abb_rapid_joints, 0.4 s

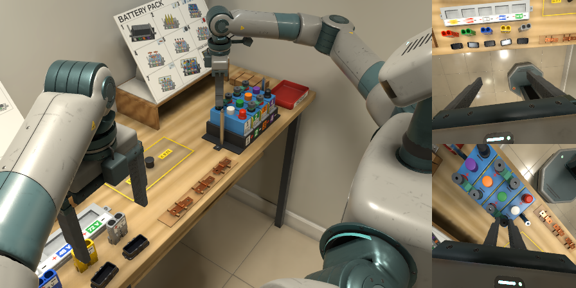R joints 96 51 -86 92 -86 98 8, 638 -361 133, 0 0 -100, -54 84 0, 24. L joints 124 56 -92 120 -60 103 -113, 452 287 292, 0 0 -100, 0 -100 0, 128. Torso joints 617. Base. Camera 81 565 803, 41 -67 -62, -85 -53 0
T_ROB_R: MoveAbsJ [95.9,51.4,-86.3,92.0,-86.1,98.2,8.5], vmax, fine, tool0;
T_ROB_R: g_MoveTo 23.6;
T_ROB_L: MoveAbsJ [124.3,55.7,-92.3,119.5,-60.0,102.6,-113.2], vmax, fine, tool0;
T_ROB_L: g_MoveTo 128.0;
Set_torso [617.0];
Set_base [0.0,0.0,0.0];

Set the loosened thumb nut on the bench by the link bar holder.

T_ROB_R: MoveAbsJ [94.6,51.5,-84.7,92.1,-86.9,98.7,-51.4], vmax, fine, tool0;
T_ROB_R: g_MoveTo 0.2;
T_ROB_L: MoveAbsJ [124.0,55.8,-92.4,119.9,-60.3,102.3,-113.1], vmax, fine, tool0;
Set_torso [620.5];
Set_base [0.0,-0.2,0.0];
